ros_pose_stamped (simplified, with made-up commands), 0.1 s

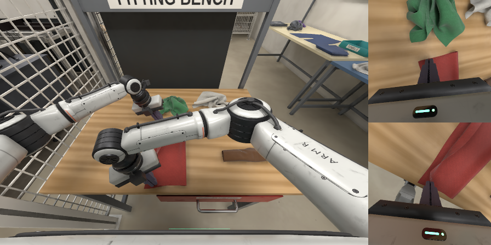R 283 116 883, -1 -15 -99, 43 -89 14, 2. L 579 114 885, 14 -31 -94, 0 -95 31, 2. Base. Head 0 49. Camera 148 0 1372, 66 0 -75, 0 -100 0
right_pose: {position: {x: 0.2829, y: 0.1163, z: 0.8833}, orientation: {x: 0.973, y: 0.217, z: -0.020, w: 0.074}}
right_gripper: {position: 0.0020}
left_pose: {position: {x: 0.5791, y: 0.1140, z: 0.8855}, orientation: {x: 0.985, y: 0.012, z: 0.068, w: 0.156}}
left_gripper: {position: 0.0022}
base: {forward: 0.0000, left: 0.0000, turn_left: 0.000}
head: {pan: -0.001, tilt: 0.850}

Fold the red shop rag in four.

right_pose: {position: {x: 0.2824, y: 0.1188, z: 0.8833}, orientation: {x: 0.973, y: 0.218, z: -0.021, w: 0.074}}
right_gripper: {position: 0.0170}
left_pose: {position: {x: 0.5791, y: 0.1175, z: 0.8855}, orientation: {x: 0.985, y: 0.012, z: 0.068, w: 0.157}}
left_gripper: {position: 0.0172}
base: {forward: -0.0001, left: 0.0000, turn_left: 0.000}
head: {pan: -0.001, tilt: 0.849}
